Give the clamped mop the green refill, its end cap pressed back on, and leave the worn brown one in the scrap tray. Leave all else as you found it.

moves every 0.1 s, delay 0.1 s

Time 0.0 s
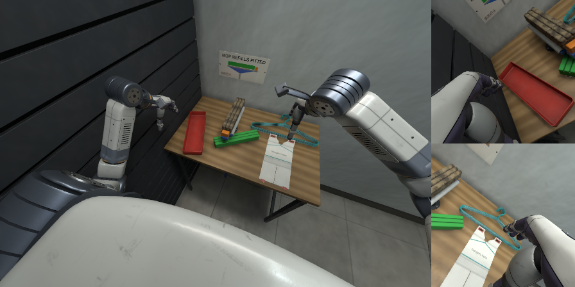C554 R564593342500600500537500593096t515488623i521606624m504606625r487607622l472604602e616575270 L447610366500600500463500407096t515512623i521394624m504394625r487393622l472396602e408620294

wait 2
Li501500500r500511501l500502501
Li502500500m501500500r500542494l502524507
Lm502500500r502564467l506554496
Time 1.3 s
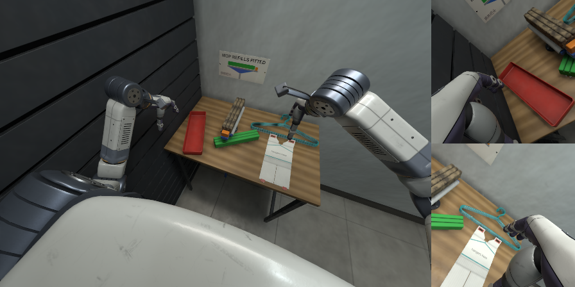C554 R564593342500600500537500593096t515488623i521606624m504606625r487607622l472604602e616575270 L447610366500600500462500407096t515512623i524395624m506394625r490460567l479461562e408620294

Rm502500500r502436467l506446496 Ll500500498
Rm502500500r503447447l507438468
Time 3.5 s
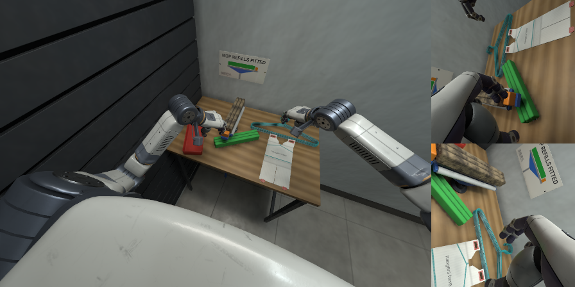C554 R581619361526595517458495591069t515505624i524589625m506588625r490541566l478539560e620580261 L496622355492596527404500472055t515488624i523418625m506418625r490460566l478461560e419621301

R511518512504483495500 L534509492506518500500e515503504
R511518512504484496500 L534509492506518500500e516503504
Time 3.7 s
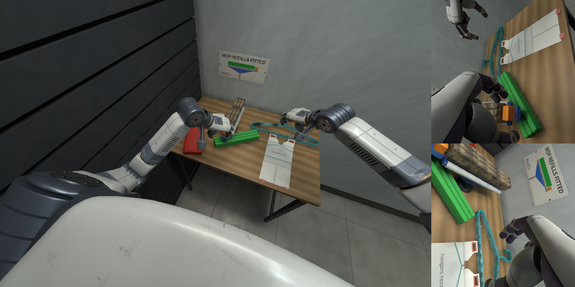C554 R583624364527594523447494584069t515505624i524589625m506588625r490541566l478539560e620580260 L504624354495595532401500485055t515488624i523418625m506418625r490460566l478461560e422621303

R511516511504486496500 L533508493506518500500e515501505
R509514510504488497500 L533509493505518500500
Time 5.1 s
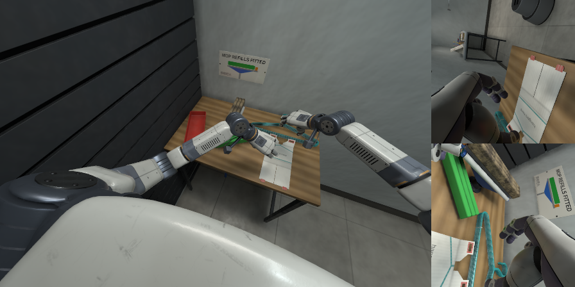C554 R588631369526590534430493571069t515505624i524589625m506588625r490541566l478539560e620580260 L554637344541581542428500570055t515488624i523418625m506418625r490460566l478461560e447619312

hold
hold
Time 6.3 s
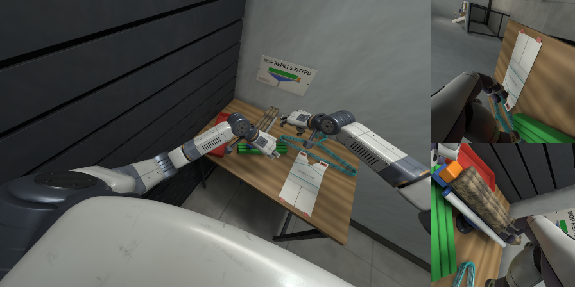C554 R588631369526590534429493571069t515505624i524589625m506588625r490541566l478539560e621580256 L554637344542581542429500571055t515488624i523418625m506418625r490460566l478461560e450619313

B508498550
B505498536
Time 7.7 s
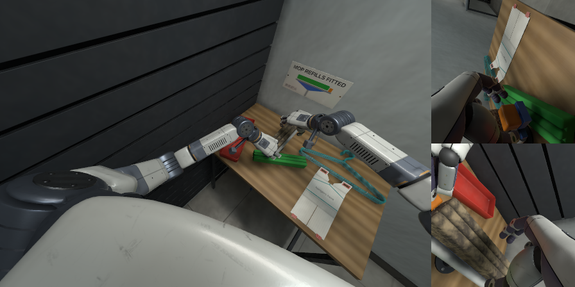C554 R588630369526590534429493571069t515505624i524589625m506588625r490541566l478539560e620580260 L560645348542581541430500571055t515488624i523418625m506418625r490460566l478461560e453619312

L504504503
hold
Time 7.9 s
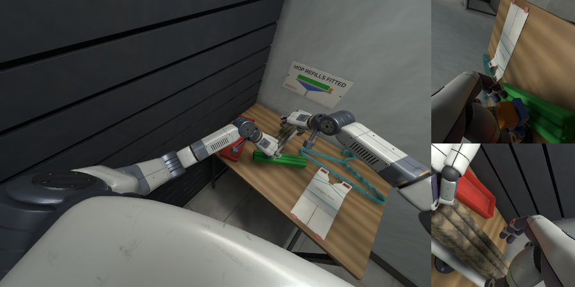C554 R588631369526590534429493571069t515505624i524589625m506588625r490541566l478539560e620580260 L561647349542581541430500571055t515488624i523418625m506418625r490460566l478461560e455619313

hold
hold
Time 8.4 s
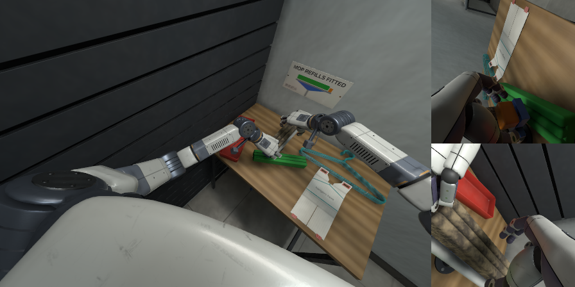C554 R588630369526590534429493571069t515505624i524589625m506588625r490541566l478539560e620580260 L562647349542581541430500571053t515487624i523419625m505419625r490460566l478461560e455619313

Lt506459488i500523494m500521491
Lt507451478i500523494m500522491
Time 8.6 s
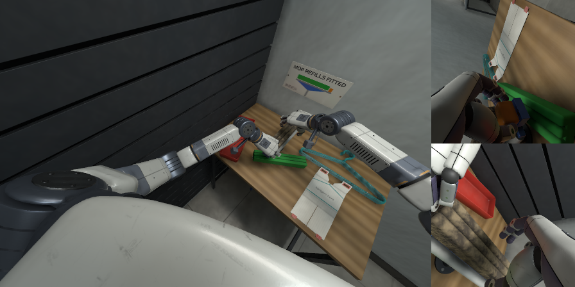C554 R588630369526590534429493571069t515505624i524589625m506588625r490541566l478539560e620580260 L562647349542581541430500571035t516477626i522427626m504426626r490460566l478461560e455619313

Li499523493m500521491
hold
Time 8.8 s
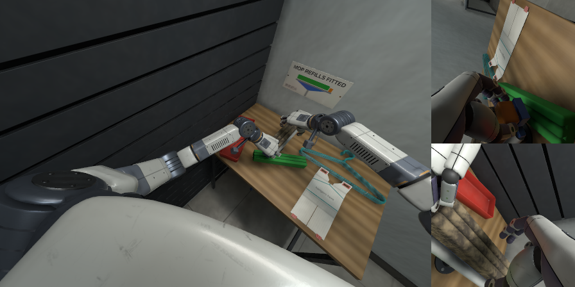C554 R588630369526590534429493571069t515505624i524589625m506588625r490541566l478539560e620580260 L562647349542581542430499571034t517476626i523428626m504427625r490460566l478461560e455619313

Li499523493
Lt506453478
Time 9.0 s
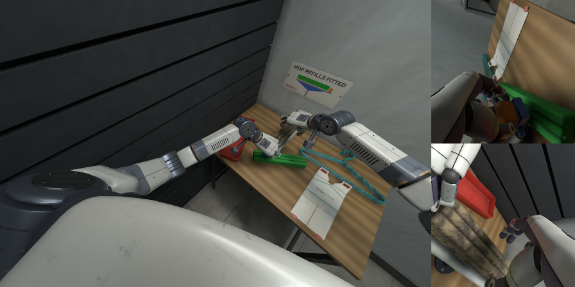C554 R588630369526590534429493571069t515505624i524589625m506588625r490541566l478539560e620580260 L562647349542581542430499571033t517475626i524427626m503427625r490460566l478461560e455618313

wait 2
L499498500
L499494501
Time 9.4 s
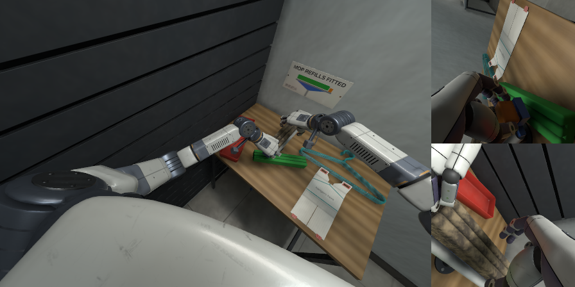C554 R588630369526590534429493571069t515505624i524589625m506588625r490541566l478539560e620580260 L562647349542581542430499571033t517475626i525427626m503427625r490460566l478461560e455618313

L499490500
L498484500
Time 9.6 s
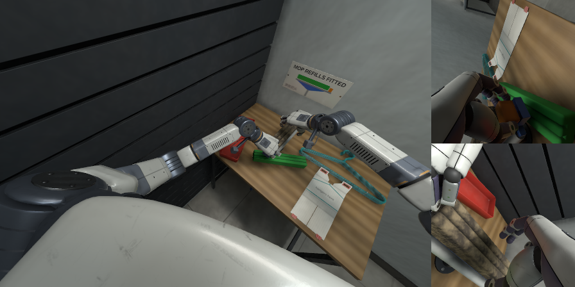C554 R587631369525590534429493571069t515505624i524589625m506588625r490541566l478539560e620580260 L561647349541581541430499571033t518475626i525427626m503427625r490460566l478461560e455618313

L498472500e494490513
L497466501501499498500e492486517
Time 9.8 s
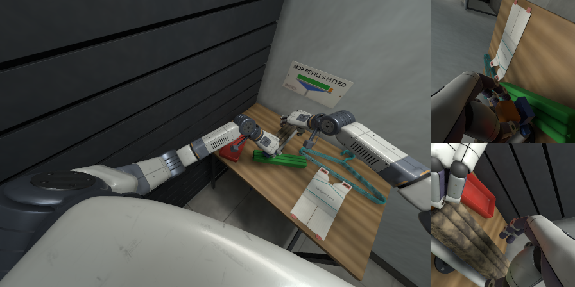C554 R587631369525590534429493571069t515505624i524589625m506588625r490541566l478539560e620580260 L561643349542581541430500571033t520475626i526427626m503427624r490460566l478461560e455618313

L501461508503496495500
L504456514505494493500
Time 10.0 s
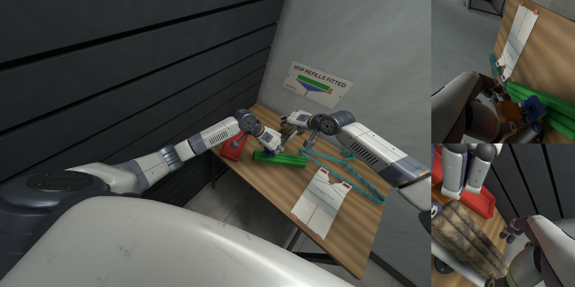C554 R588630370526590534429493571069t515505624i524589625m506588625r490541566l478539560e620580261 L561635350543580543429500570033t520475626i526427626m503428624r490460566l479461560e453615318

L505452517507494492500
L504450517507493492500
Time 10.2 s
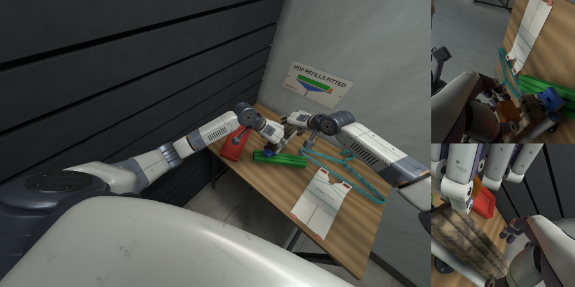C554 R588631369526590534429493571069t515505624i524589625m506588625r490541566l478539560e620580260 L562625354545575549426501567033t520475626i526427626m503428624r490460566l479461560e453613319

L505450516506494494500
R499500500 L506449516506495495500
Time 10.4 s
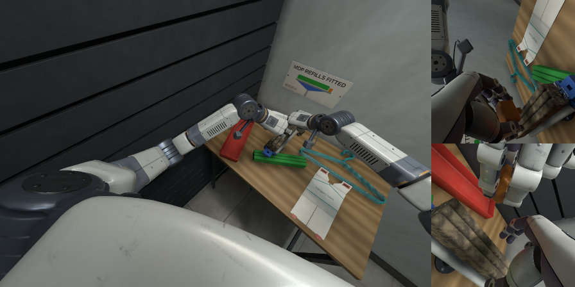C554 R588631369526590534429493571069t515505624i524589625m506588625r490541566l478539560e620580260 L563613357546570555422502563033t520475626i526427626m503428624r490460566l478461560e453611322

R496505504 L507450516506496495500
R492511507500501500500 L508450515505496495500e507475520
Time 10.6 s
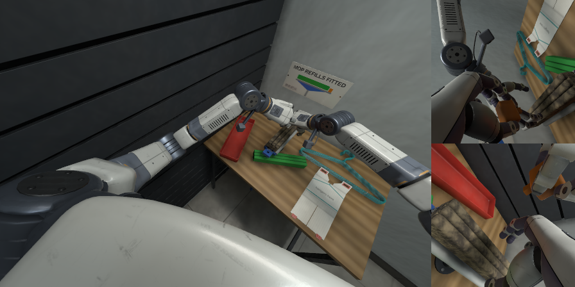C554 R587631370526590534429493571069t515505624i524589625m506588625r490541566l478539560e620580261 L564602361547566559420502560033t520475626i526427626m503428624r490460566l478461560e456607325

R493519506 L507451515505496495500e506472520
R496524503 L505453515505497496500e509475515
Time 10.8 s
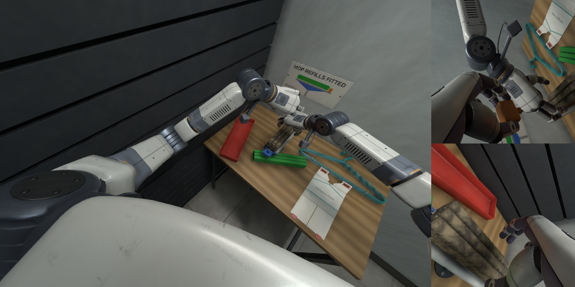C554 R585634371526590534430493571069t515505624i524589625m506588625r490541566l478539560e618581262 L566591365547561563419503558033t520475626i526427626m503428624r490460566l478461560e457602329

R498522501 L505463511504498497500e509482510
R500517500 L504475507503498498500e504484509
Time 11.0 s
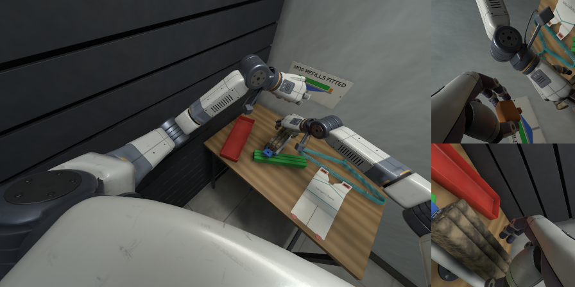C554 R585639372526590534430493571069t515505624i524589625m506588625r490541566l478539560e617584263 L567581368548558566418503557033t520475626i526427626m503428624r490460566l478461560e459596332

R501509500 L502487503e499490506
L500496501
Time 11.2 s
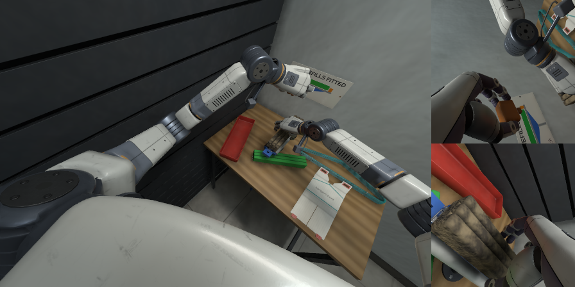C554 R585642372526590534430493571069t515505624i524589625m506588625r490541566l478539560e616585263 L568576369547556568417503555033t520475626i526427626m503428624r490460566l478461560e460593335

L500501500500500499500
hold
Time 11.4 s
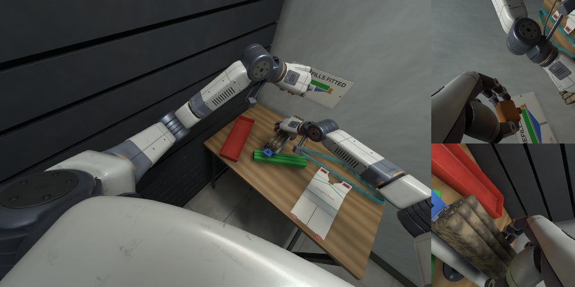C554 R585643372526590534430493571069t515505624i524589625m506588625r490541566l478539560e616586263 L568576369547556568417503555033t520475626i526427626m503428624r490460566l479461560e460592335

L500500500
R500500500
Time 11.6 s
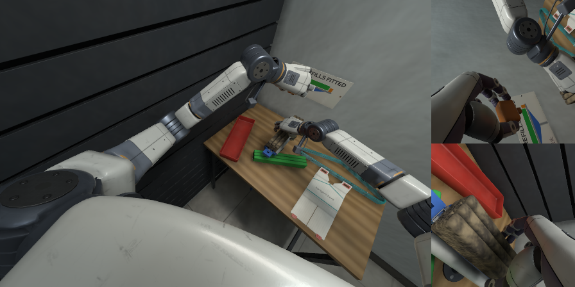C554 R585642372526590534430493571069t515505624i524589625m506588625r490541566l478539560e616586263 L568576369548556568417504555033t520475626i526427626m503428624r490460566l478461560e460592335

hold
Rt500505500i500495500m500495500
hold
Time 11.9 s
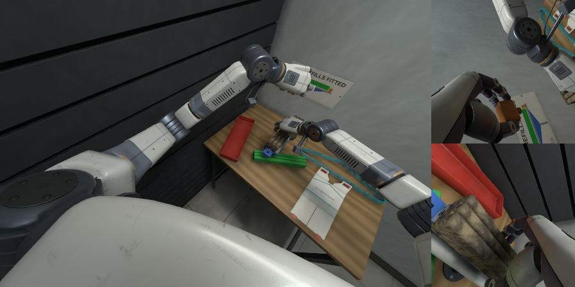C554 R585642372526590534430493571069t515505624i524589625m506588625r490541566l478539560e616586263 L568576369548556568417504555033t520475626i526427626m503428624r490460566l478461560e460592335

Rt500505500i500495500m500495500
Rt500504500i500495500m500495500
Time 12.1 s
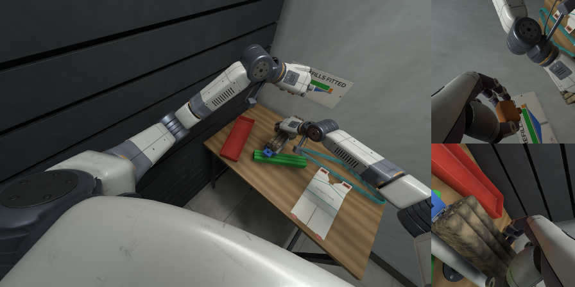C554 R585642372526590534430493571061t515509624i524585625m506584625r490541566l478539560e616586263 L568576369548556568417504555033t520475626i526427626m503428624r490460566l478461560e460592335

Rt500504500i500495500m500495500
Rt500504500i500495500m500495500
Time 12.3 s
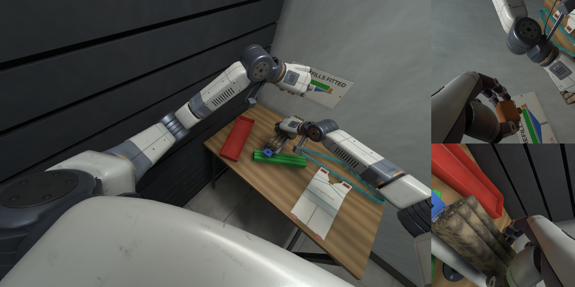C554 R585642372526590534430493571056t515511624i523582625m506582625r490541566l478539560e616586263 L568576369548556568417504555033t520475626i526427626m503428624r490460566l478461560e460592335

Rt500504500i500495500m501500500
Rt500509499m500495499
Rt502532493i499485498m500485496r500500497l501500498
Rt505551482i498475494m499474491
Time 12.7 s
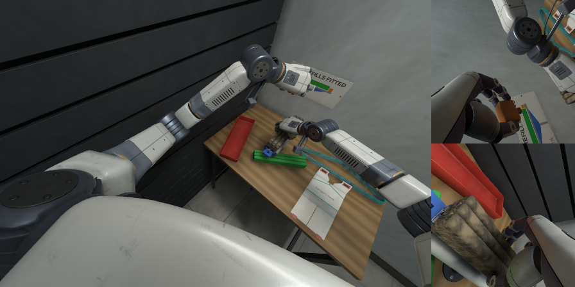C554 R585642372526590534430493571053t515512624i524579626m506581625r490541566l478539560e616586263 L568576369548556568417504555033t520475626i526427626m503428624r490460566l478461560e460592335

Rt506555477i497471492m499472490r500500497l501500497
Rt506556475i497468491m499469489r500500497l501500497
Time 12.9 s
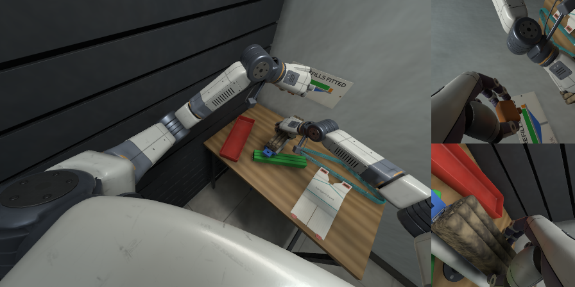C554 R585643372526590534430493571050t515514624i524579626m506580625r490541564l479539558e616586263 L568576369548556568417504555033t520475626i526427626m503428624r490460566l479461560e460592335

Rr500500497
Rr500500497l501500498
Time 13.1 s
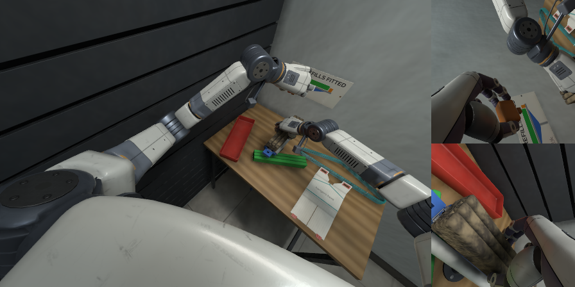C554 R585643372526590534430493571049t515515624i523579625m506579625r490540563l479539557e616586263 L568576369548556568417504555033t520475626i526427626m503428624r490460566l478461560e460592335

Rr500500497l500500498
hold
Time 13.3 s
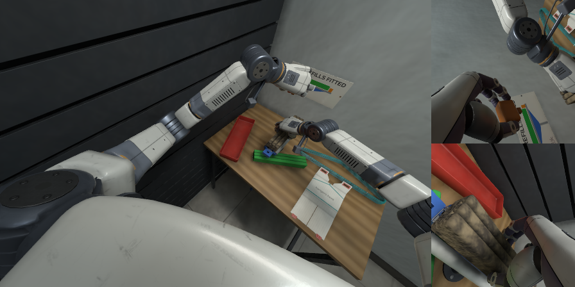C554 R585642372526590534430493571049t515515624i524578625m506579625r490540561l479539555e616586263 L568576369548556568417504555033t520475626i526427626m503428624r490460566l478461560e460592335

Rr500501497l500500498
hold
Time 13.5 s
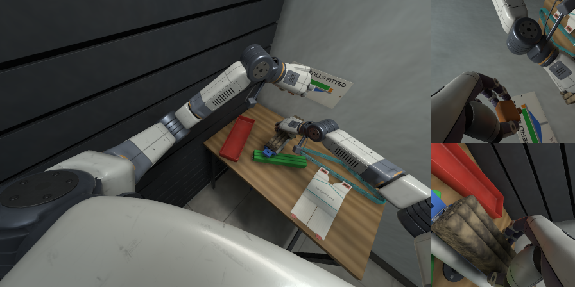C554 R585642372526590534430493571049t515515624i524578625m506579625r490540559l479539554e616586263 L568576369548556568417504555033t520475626i526427626m503428624r490460566l478461560e460592335

R496500496
R489500489r500501498l500501499
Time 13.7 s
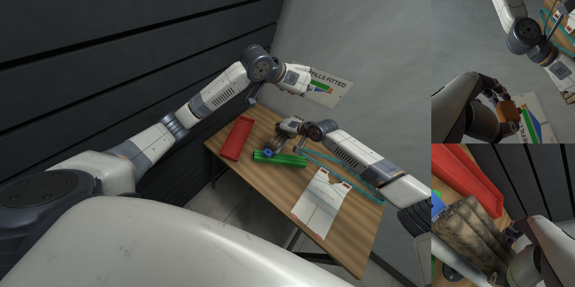C554 R585642372526590534430493571049t515515624i524578625m506579625r490541558l479539553e616586263 L568576369548556568417504555033t520475626i526427626m503428624r490460566l478461560e460592335

R479500480
R469500470
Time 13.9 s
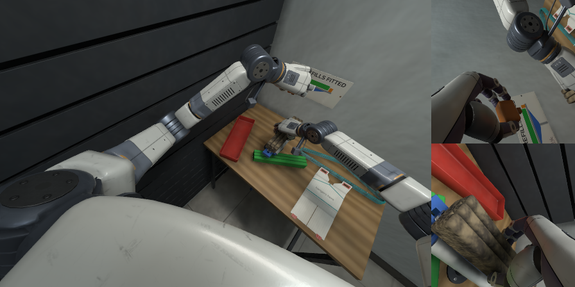C554 R581642369526590534430493571049t515515624i524578625m506579625r490541557l479540552e616586262 L568576369548556568417504555033t520475626i526427626m503428624r490460566l478461560e460592335

R463500464t507556474r499501499l500501499
R461500462
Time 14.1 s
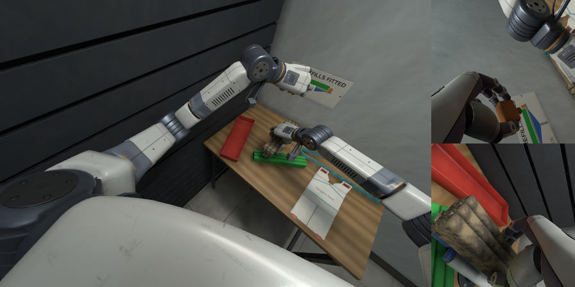C554 R574642362526590534430493571049t515515624i524578625m506579625r490542556l478540552e617588258 L568576369548556568417504555033t520475626i526427626m503428624r490460566l479461560e460592335

R461500462
R461500462
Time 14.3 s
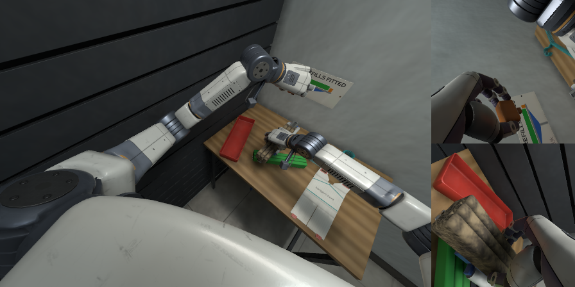C554 R566642353526590534430493571049t515515624i524578625m506579625r490542556l478541551e618591254 L568576369548556568417504555033t520475626i526427626m503428624r490460566l478461560e460592335

R462500463
R462500463
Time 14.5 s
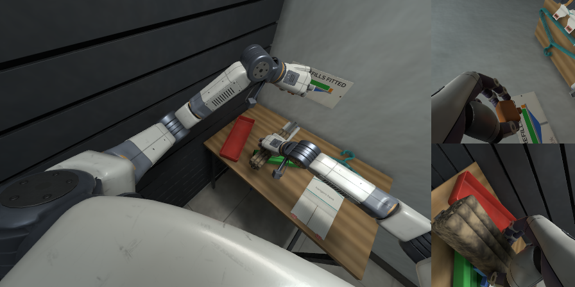C554 R557642345526590534430493571049t515515624i524578625m506579625r490542556l478541551e617595251 L568576369548556568417504555033t520475626i526427626m503428624r490460566l478461560e460592335

R461500463e491516493
R461500463e489516495
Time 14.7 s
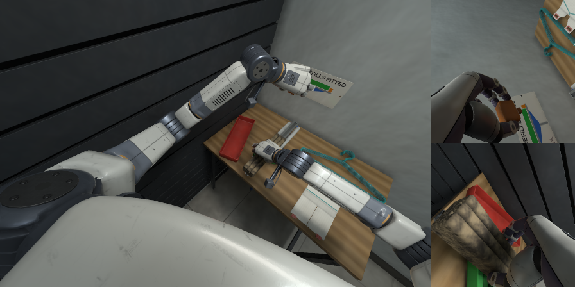C554 R549642337526590534430493571049t515515624i524578625m506579625r490542556l478541551e615599249 L568576369548556568417504555033t520475626i526427626m503428624r490460566l479461560e460592335

R465499466e488516497
R472499472e489514498
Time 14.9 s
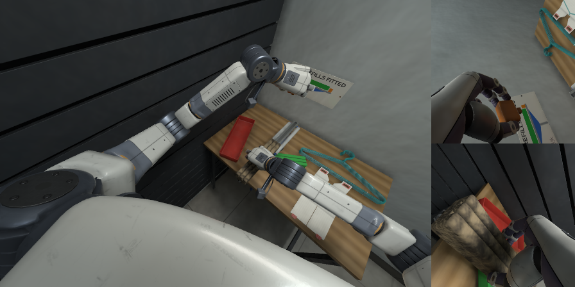C554 R540642329526590534430493571049t515515624i524578625m506579625r490542556l478541551e613602248 L568576369548556568417504555033t520475626i526427626m503428624r490460566l478461560e460592335

R480495483501499499500
R487491495
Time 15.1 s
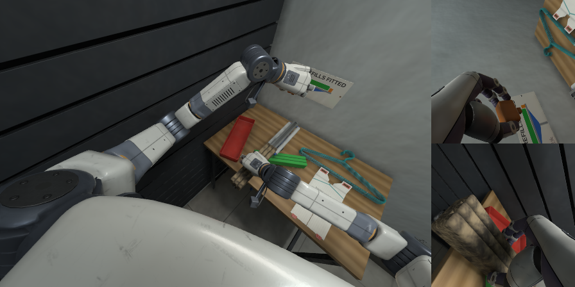C554 R535642323526590535430493571049t516515624i524578625m506579625r490542556l478541551e611606247 L568576369548556568417504555033t520475626i526427626m503428624r490460566l478461560e460592335

R489490509501496499500
R488493525501492499500
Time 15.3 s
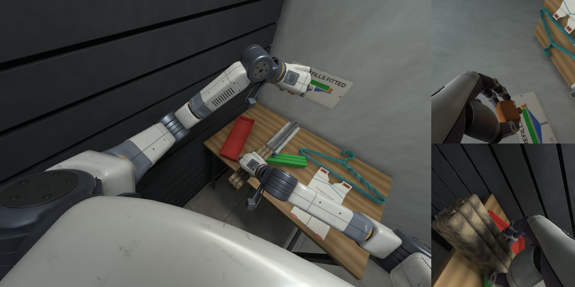C554 R532640323526590536429493570049t516515625i524578625m506578625r490542556l478541551e609607248 L568576369548556568417504555033t520475626i526427626m503428624r490460566l479461560e460592335

R490499538500490499500
R493507547500490500500
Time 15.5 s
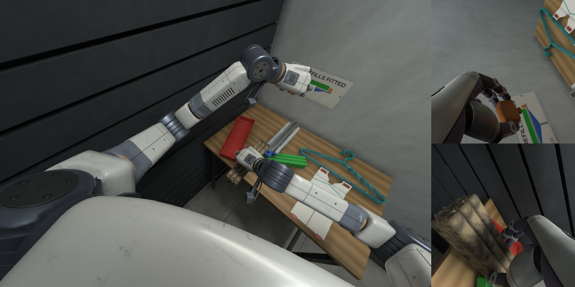C554 R530639330525589538424493565049t516515625i524578625m507578625r490542556l478541551e608605253 L568576369548556568417504555033t520475626i526427626m503428624r490460566l478461560e460592335

R497512552500491501500
R499514552500492501500
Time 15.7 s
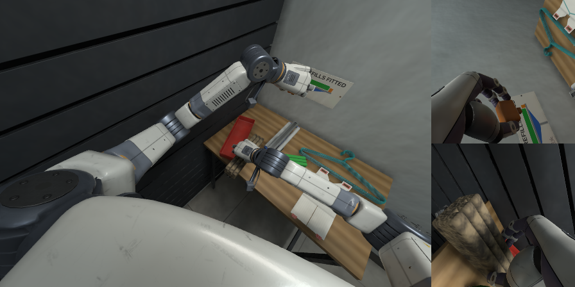C554 R528641340522589539420493559049t516515625i524578625m507579625r490542556l478541551e606603259 L568576369548556568417504555033t520475626i526427626m503428624r490460566l478461560e460592335

R500514551501493500500
R500515551501493500500
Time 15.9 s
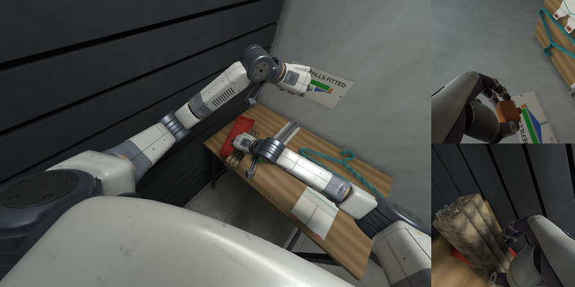C554 R528644352519589540417493555049t516515625i524578625m507578625r490542556l478541551e603601265 L568576369548556568417504555033t520475626i526427626m503428624r490460566l478461560e460592335

R500515551500492500500
R501515551500493500500
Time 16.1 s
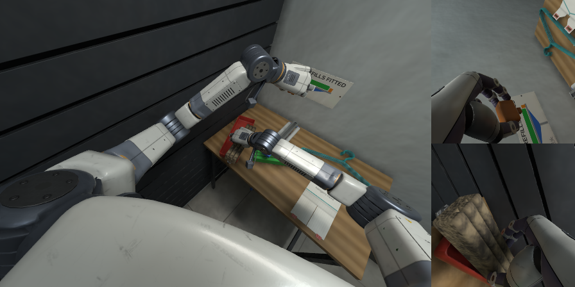C554 R528648363517589541414494550049t516515625i524578625m507578625r490542556l478541551e599598272 L568576369548556568417504555033t520475626i526427626m503428624r490460566l478461560e460592335

R501513544501494500500
R501509533501496500500
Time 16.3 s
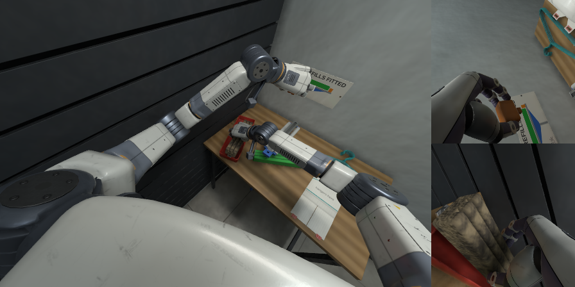C554 R528651374515590542411494545049t516515625i524578625m507578625r490542556l478541551e594594279 L568576369548556568417504555033t520475626i526427626m503428624r490460566l478461560e460592335

R501504520501498501500e487493512
hold
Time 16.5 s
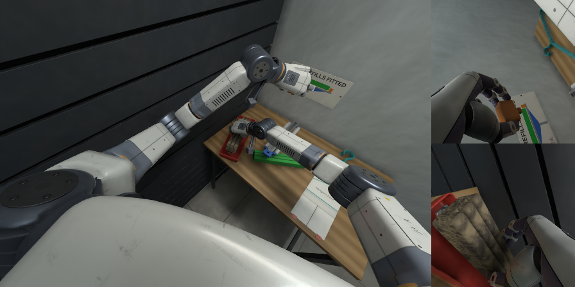C554 R528653380514590542410493543049t516515625i524578625m507578625r490542556l478541551e589592284 L568576369548556568417504555033t520475626i526427626m503428624r490460566l478461560e460592335

R501500501
hold
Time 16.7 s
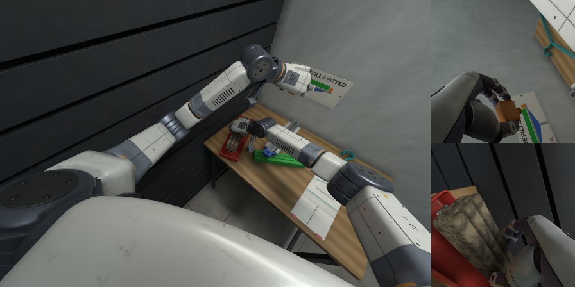C554 R528653381513589543410493543049t516515625i524578625m507578625r490542556l478541551e587591285 L568576369548556568417504555033t520475626i526427626m503428624r490460566l478461560e460592335

hold
hold
R501498498505499497500
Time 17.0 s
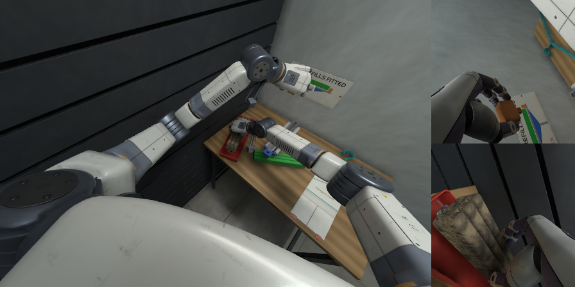C554 R528653381513589543410493543049t516515625i524578625m507578625r490542556l478541551e587591285 L568576369548556568417504555033t520475626i526427626m503428624r490460566l478461560e460592335

R501497497510498495500
R501504498508499496500
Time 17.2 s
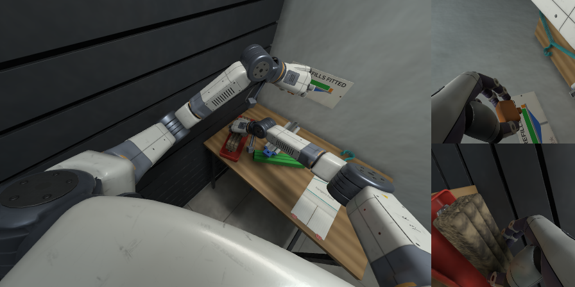C554 R528653381514588545410493542049t516515625i524578625m507578625r490542556l478541551e588592285 L568576369548556568417504555033t520475626i526427626m503428624r490460566l478461560e460592335

R500513499
R500522500
